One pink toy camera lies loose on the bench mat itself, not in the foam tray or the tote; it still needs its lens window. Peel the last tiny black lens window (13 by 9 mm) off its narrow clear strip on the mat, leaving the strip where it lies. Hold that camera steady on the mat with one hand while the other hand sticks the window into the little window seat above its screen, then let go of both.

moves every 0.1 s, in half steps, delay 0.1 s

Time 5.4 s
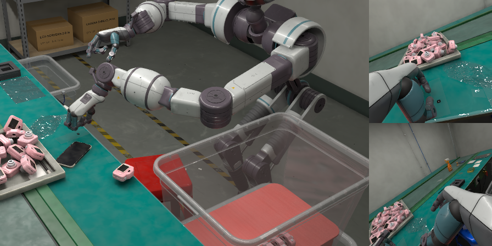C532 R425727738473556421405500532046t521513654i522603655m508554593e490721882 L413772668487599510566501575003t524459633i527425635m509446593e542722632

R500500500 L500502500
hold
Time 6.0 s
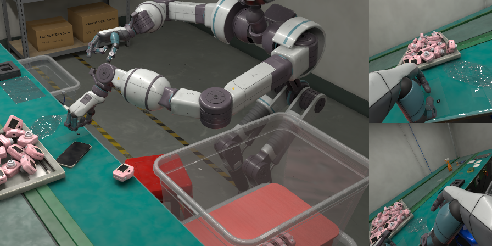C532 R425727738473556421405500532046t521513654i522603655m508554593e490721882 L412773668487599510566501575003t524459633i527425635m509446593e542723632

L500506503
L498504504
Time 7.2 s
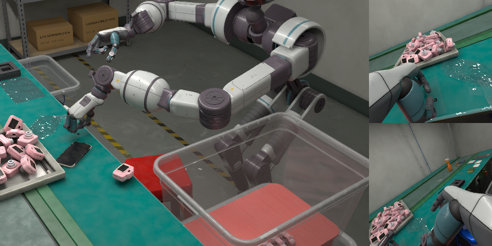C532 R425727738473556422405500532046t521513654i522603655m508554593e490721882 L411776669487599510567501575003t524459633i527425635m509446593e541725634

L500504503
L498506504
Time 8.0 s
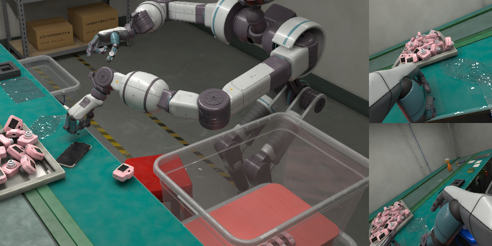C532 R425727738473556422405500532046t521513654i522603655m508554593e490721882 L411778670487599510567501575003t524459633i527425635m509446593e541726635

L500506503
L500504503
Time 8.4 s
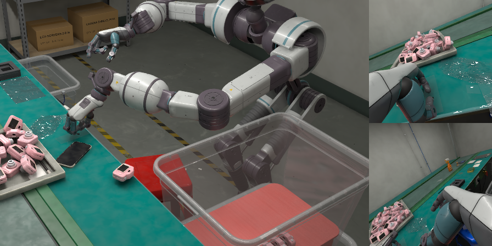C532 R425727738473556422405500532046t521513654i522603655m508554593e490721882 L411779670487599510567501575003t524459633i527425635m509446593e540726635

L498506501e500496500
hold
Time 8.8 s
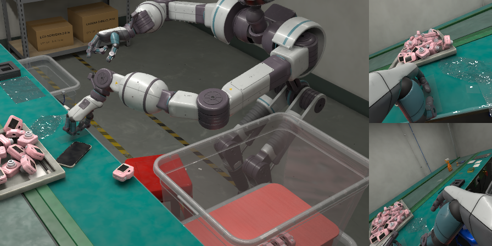C532 R425727738473556421405500532046t521513654i522603655m508554593e490721882 L410780671488599511567500575003t524459633i527425635m509446593e540726635

L498506501
L498506501
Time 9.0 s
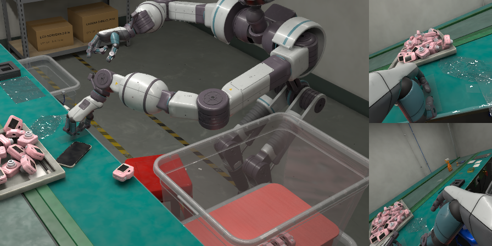C532 R425727738473556422405500532046t521513654i522603655m508554593e490721882 L410781671488599511567500575003t524459633i527425635m509446593e540726636

hold
L500506500
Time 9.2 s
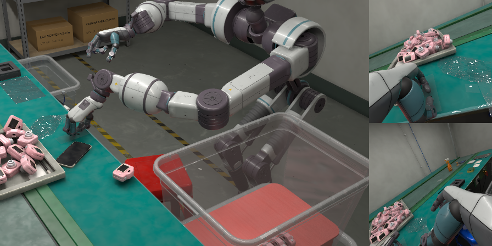C532 R425727738473556422405500532046t521513654i522603655m508554593e490721882 L410781671488599511567500575003t524459633i527425635m509446593e540726636

L500504500
L500506500
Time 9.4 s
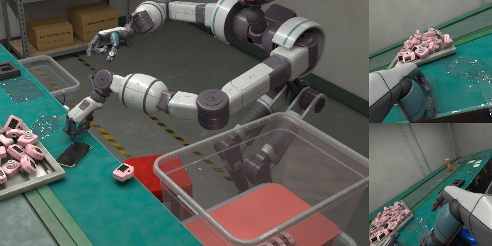C532 R425727738473556421405500532046t521513654i522603655m508554593e490721882 L410782671488599511567500575003t524459633i527425635m509446593e540727636

L500506500
L502508499
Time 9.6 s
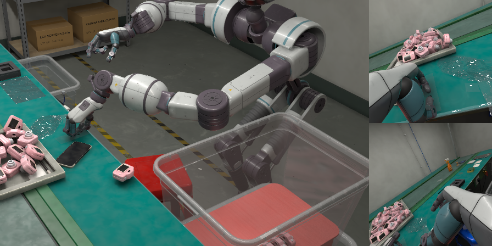C532 R425727738473556422405500532046t521513654i522603655m508554593e490721882 L410782671488599511567500575003t524459633i527425635m509446593e540727636

L500506500
hold
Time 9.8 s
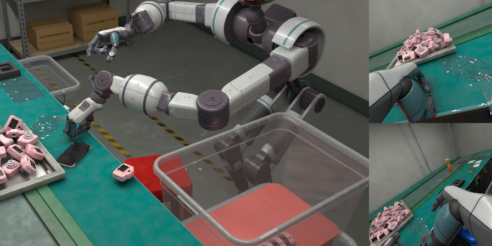C532 R425727738473556421405500532046t521513654i522603655m508554593e490721882 L410782671487599511567500575003t524459633i527425635m509446593e540727636

L500504500t500500501
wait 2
Lt500497501i500503501
Lt500496500i501505500
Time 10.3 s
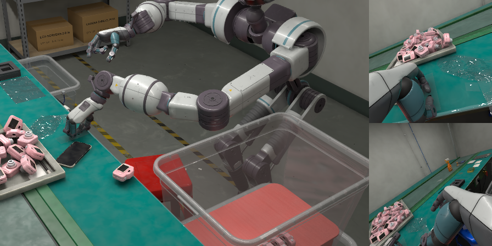C532 R425727738473556421405500532046t521513654i522603655m508554593e490721882 L410782671487599511567500575003t524458633i527425635m509446593e540727636

hold
L500504500t500497500i501505500
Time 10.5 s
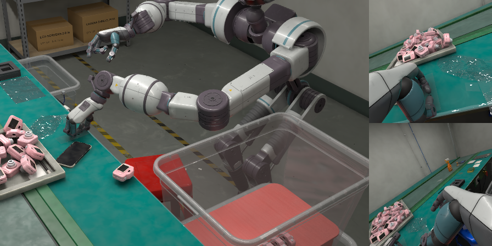C532 R425727738473556421405500532046t521513654i522603655m508554593e490721882 L410782671487599511567500575000t525456633i527428636m509446593e540727636

Lt499497500i500505500
Lt500502500
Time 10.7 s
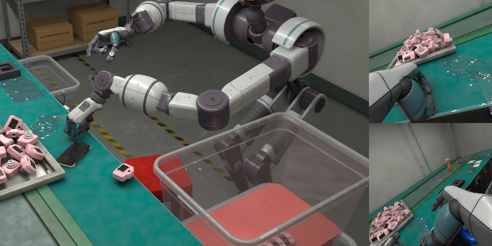C532 R425727738473556421405500532046t521513654i522603655m508554593e490721882 L410782671487599511567500575000t525454633i528430635m509446593e540727636

Lt500500499i500501499m500500499
Lt500499499i500501498m500500496
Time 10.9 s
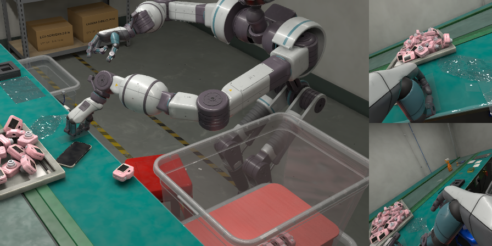C532 R425727738473556421405500532046t521513654i522603655m508554593e490721882 L410782671487599511567501575000t524454633i527431636m509446593e540727636

Lt500496499i500502499
L500502500t500497499m500500496
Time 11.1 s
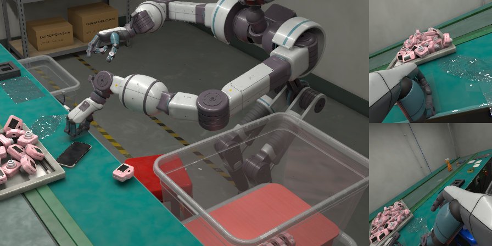C532 R425727738473556421405500532046t521513654i522603655m508554593e490721882 L410782671487599511567500575000t524455633i527432635m509446592e540727636

Lm500500496
hold
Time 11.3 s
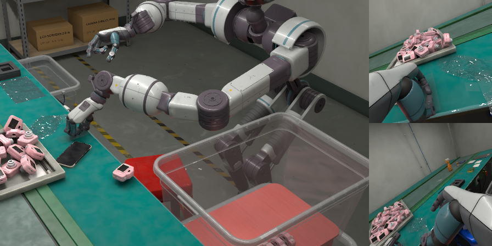C532 R425727738473556421405500532046t521513654i522603655m508554593e490721882 L410782671487599511567500575000t524455633i527431635m509446589e540727636

Lm500500497
L500500500
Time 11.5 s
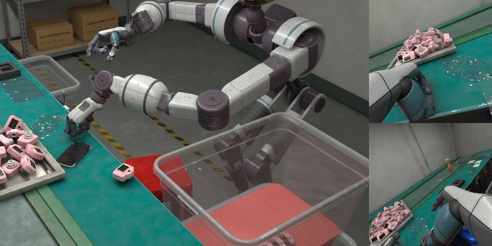C532 R425727738473556421405500532046t521513654i522603655m508554593e490721882 L410782671487599511567500575000t524455633i527432636m509445586e540727636

L500498500
L500496500
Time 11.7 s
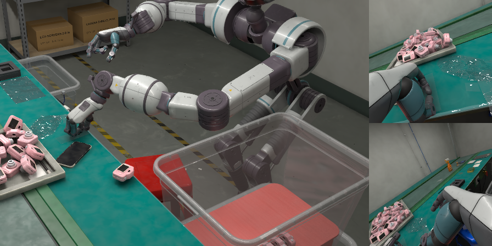C532 R425727738473556421405500532046t521513654i522603655m508554593e490721882 L410782671487599511567500575000t524455633i527432636m509445585e540727636

L500492500
L500486500
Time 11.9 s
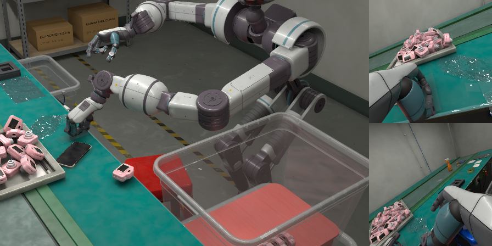C532 R425727738473556421405500532046t521513654i522603655m508554593e490721882 L410782671488599511567500575000t524455633i527431636m509445585e540727636

L500480500t500498500
L500474500
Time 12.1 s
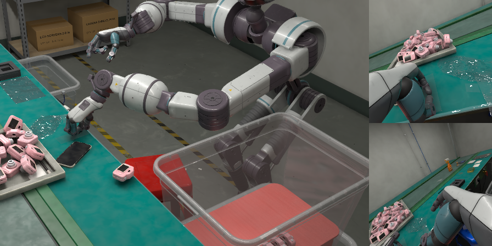C532 R425727738473556421405500532046t521513654i522603655m508554593e490721882 L410781671488599511567500575000t524455633i527431636m509445585e540727636

L500468500
L500464500t501497499
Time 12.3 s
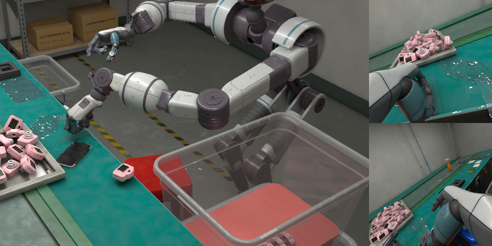C532 R425727738473556421405500532046t521513654i522603655m508554593e490721882 L410779671488599511567500575000t524455633i527432636m509445585e540726636

L500476500
L500490500
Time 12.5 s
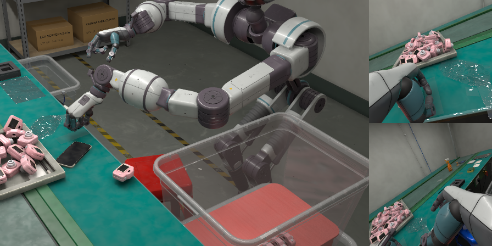C532 R425727738473556421405500532046t521513654i522603655m508554593e490721882 L410775671487599511567500575000t524455634i527432636m509446585e540724635

hold
hold
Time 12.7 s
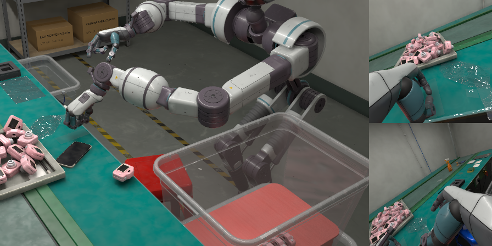C532 R425727738473556421405500532046t521513654i522603655m508554593e490721882 L410773671487599511567500575000t524455634i527432636m509446585e540724635

R508504481e489548473 L505480493499504506500e510486481
R515506462e476580448 L511458488496506511500
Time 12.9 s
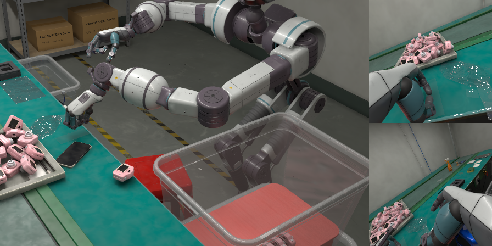C532 R425727738473556422405500532046t521513654i522603655m508554593e490721882 L410774671488599511567500575000t524455634i527432636m509446585e540724635

R524510437500502500500 L517436476495510517500
R529512425502504499500 L521424472495512519500
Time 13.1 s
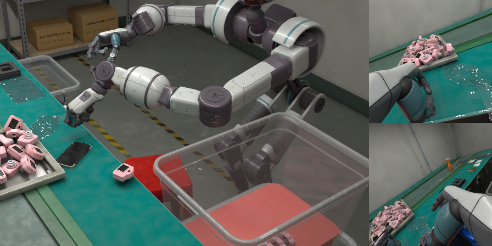C532 R427728735473556421405500532046t521513654i522603655m508554593e488729877 L411770670484598510568504573000t524455634i527432636m509446585e542722632

R537514409 L527418460493516523500
R540514400502502499500 L537428450490522523500e573480425
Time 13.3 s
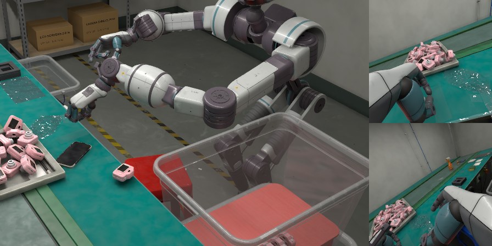C532 R429729728472556422406500534046t521513654i522603655m508554593e484739868 L413762667478597508570510570000t524455634i527432636m509446585e546720627

R539516402 L542446440486526521500e580482425
R533512417502502499500 L540468442487524516500e576490435
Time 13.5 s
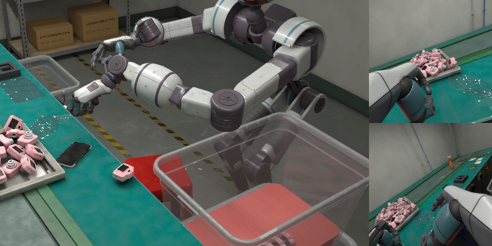C532 R433730718472557422406500534046t521513654i522603655m508554593e479748855 L416754663471595507574518565000t524455634i527432636m509446585e553718620

R527510432e472526415 L537486450489520512500e568500450
R525510439500502500500e457474444 L532494454489518509500e563500457
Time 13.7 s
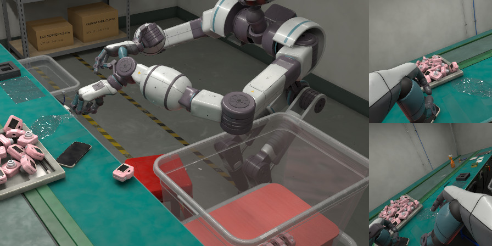C532 R437731709472557423406500535046t521513654i522603655m508554593e476755843 L420750657465594504578526557000t524455634i527432636m509446585e560717613

R524510437500502500500e443430461 L532496454489518509500e563500460
R525508439e440414461 L532498451489520509500e564500461
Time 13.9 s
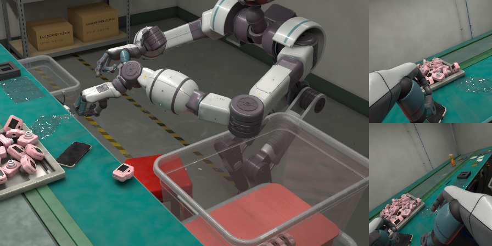C532 R440732703471557423406501535046t521513654i522603655m508554593e472754837 L423749652462593502580531551000t524455634i527432636m509446585e567717609

R525508439502502499500e447420453 L534498449489520509500e565498463
R527510432e450428438 L539498443488522510500e572494462
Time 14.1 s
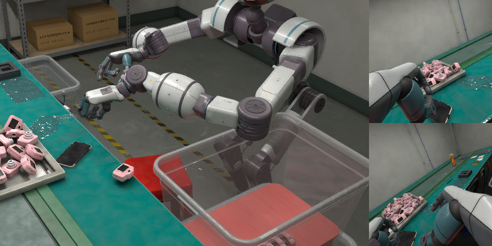C532 R442733696470557423407500536046t521513654i522603655m508554593e466746832 L426749647460592501583536544000t524455634i527432636m509446585e573717605

R531512421e452434418 L544498436485524510500e583490459
R535514410503500497500e455442400 L549500421487528506500e588478459
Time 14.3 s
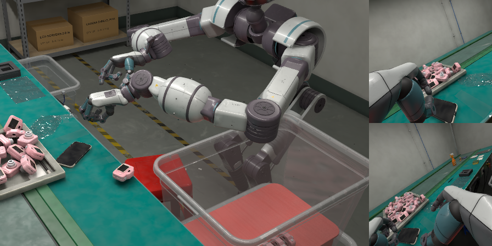C532 R445734690470557424407500537046t521513654i522603655m508554593e461738826 L430749642457590500584540536000t524455634i527432636m509446585e580716601

R540514403503502497500e462454387 L553502413487532497500e587454461
R539514402e471464379 L553502410490534490500e574430468
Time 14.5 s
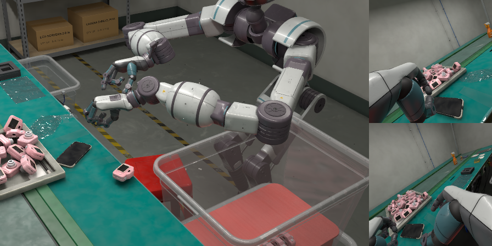C532 R449736681470558424407500537046t521513654i522603655m508554593e456733817 L435749634455589498586544525000t524455634i527432636m509446585e589715597

R540514406503502497500e482476383 L550506418493532485500e555418473
R535512410e491482387 L544504424495528481500e537418485
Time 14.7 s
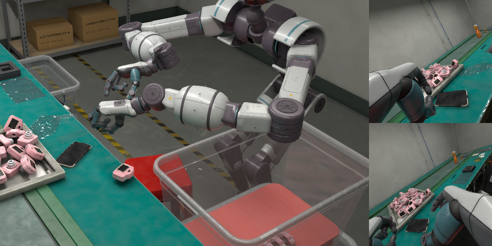C532 R452737674469558425408500538046t521513654i522603655m508554593e453729805 L439749628456590499589543516000t524455634i527432636m509446585e596708594

R536512411500502497500e494474391 L541504423497526477500
R536516411500502497500e496452393 L542506425495526475500
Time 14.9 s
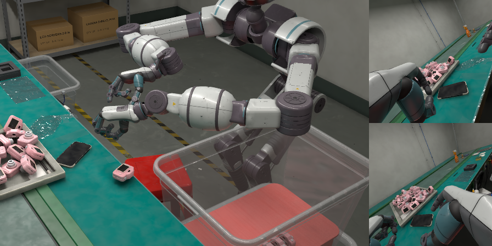C532 R456739662469559425408500539046t521513654i522603655m508554593e452727793 L445750618463593501593537503000t524455634i527432636m509445585e601700592

R538514404502502499500e496428387 L544510421497526474500
R540514400502502499500e502414382 L547518415501528473500
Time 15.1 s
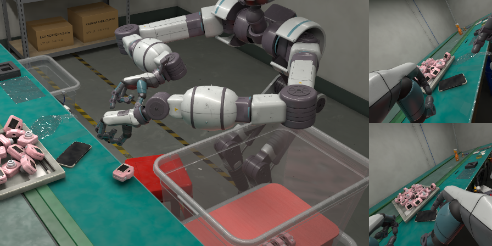C532 R460740653469559426408501540046t521513654i522603655m508554593e452723782 L450751611470595502595530494000t524455634i527432636m509445585e603695592

R541520398503502497500e511412380 L549528411507528471500
R537526400503502497500e521412383 L551534410510528471500
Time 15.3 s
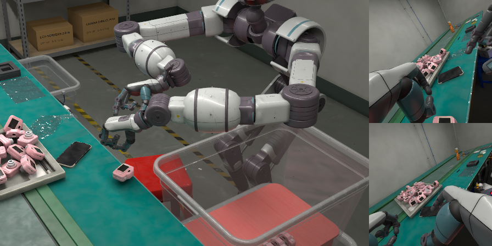C532 R464742643468559426409501540046t521513654i522603655m508554593e452715770 L455752602479598504597521485000t524455634i527432636m509445585e604695592

R533540404503502497500e529416386 L544536421510524474500
R525550410e539424389 L538532433510518477500
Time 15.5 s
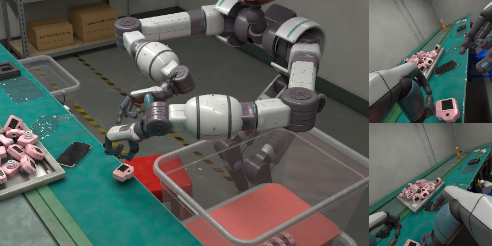C532 R468745633468560427409501541046t521513654i522603655m508554593e454706758 L461756594489599509596513476000t524455634i527432636m509445585e603699592

R515558426502502499500e538438407 L529526450508512481500
R506558447502502499500e531464434 L519516464504510486500
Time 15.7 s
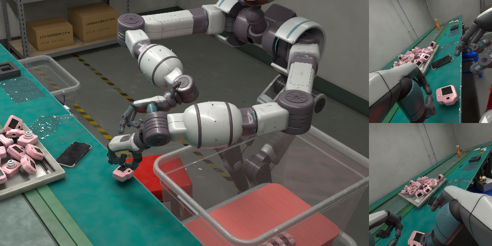C532 R471750624467560427409501542046t521513654i522603655m508554593e458698747 L466759587497599513595507470000t524455634i527432636m509446585e600701593

R502548468e522496457 L510512481502506490500
R501536479503502497500
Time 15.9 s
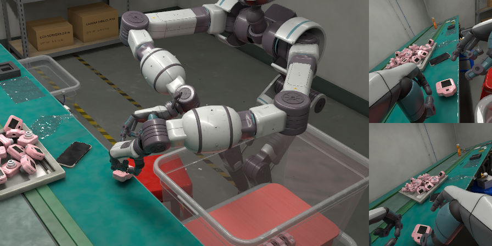C532 R472756618466560428410501543046t521513654i522603655m508554593e462694739 L468761583502599516594503467000t524455634i527432636m509445585e597702593

R501520489
R501508494
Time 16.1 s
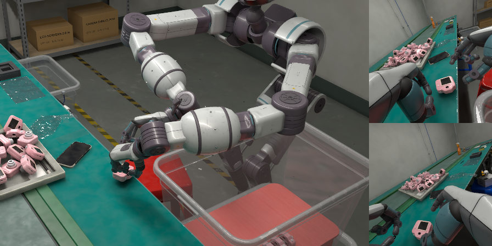C532 R472760615466561428410501544046t521513654i522603655m508554593e464695736 L469762582504599516594502466000t524455634i527432636m509445585e596703594

L500500500
hold
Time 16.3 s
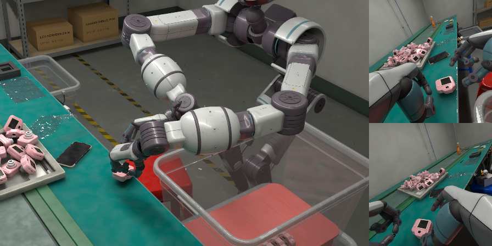C532 R472761615466562429410501544046t521513654i522603655m508554593e464696735 L469762582504599516594501466000t524455634i527432636m509446585e596702594

hold
R495510494
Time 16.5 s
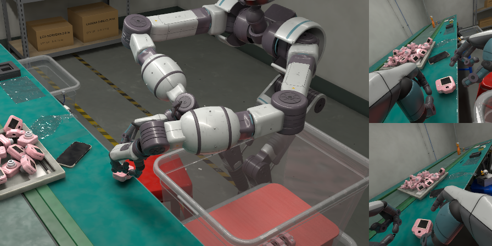C532 R472761614466562429410501544046t521513654i522603655m508554593e464696735 L469762582505599516594501466000t524455634i527432636m509445585e596702594

R493520488
R489530480499498498500 L500500500
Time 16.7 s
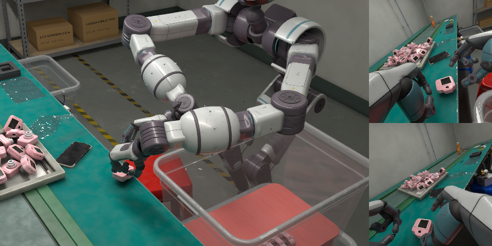C532 R471762614466562429410501544046t521513654i522603655m508554593e464696735 L469762582505599516594501466000t524455634i527432636m509445585e596702594

R487534474
R483538473
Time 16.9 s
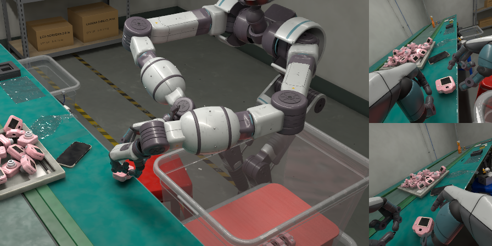C532 R470765611467562428410502543046t521513654i522603655m508554593e465698734 L469762582505599516594501466000t524455634i527432636m509446585e596702594

R483538473
R484532474
